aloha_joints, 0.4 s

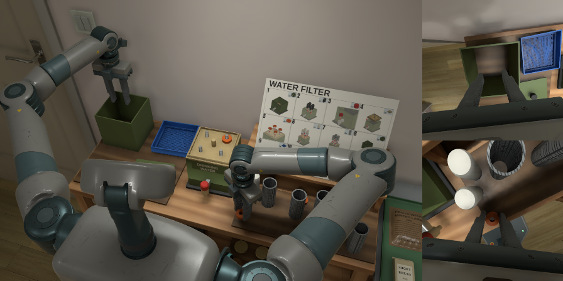R joints 90 28 -104 124 -98 79 -49, 466 -82 50, 0 0 -100, -57 -82 0, 33. L joints 99 51 -94 70 -86 94 -157, 697 467 198, 0 0 -100, 6 -100 0, 46. Torso joints 748. Base. Camera -257 -295 1175, 64 27 -72, 35 -94 -4
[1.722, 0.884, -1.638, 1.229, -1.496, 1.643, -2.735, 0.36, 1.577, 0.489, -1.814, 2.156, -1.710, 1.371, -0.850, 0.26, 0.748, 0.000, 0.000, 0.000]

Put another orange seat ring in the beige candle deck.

[1.717, 0.884, -1.629, 1.228, -1.500, 1.647, -2.735, 0.36, 1.730, 0.423, -1.696, 2.072, -1.480, 1.452, -0.877, 0.22, 0.748, 0.000, 0.000, 0.000]
